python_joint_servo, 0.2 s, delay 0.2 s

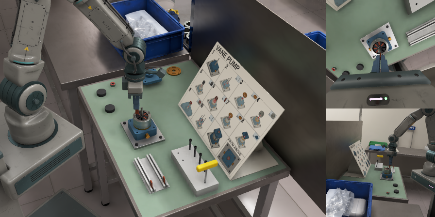R joints -1 17 -40 131 18 38 -3, 351 -207 135, 0 0 -100, -77 -64 0, 3. Torso joints 510. Base. Camera -439 -954 1047, 60 47 -65, 63 -78 1
arm.servo_j([-0.013, 0.294, -0.705, 2.288, 0.313, 0.656, -0.052])
arm.gripper.move(0.003)
torso.move(0.510)
base.move(0.000, 0.000, 0.000)

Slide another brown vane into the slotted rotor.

arm.servo_j([0.000, 0.311, -0.685, 2.297, 0.337, 0.632, -0.078])
arm.gripper.move(0.000)
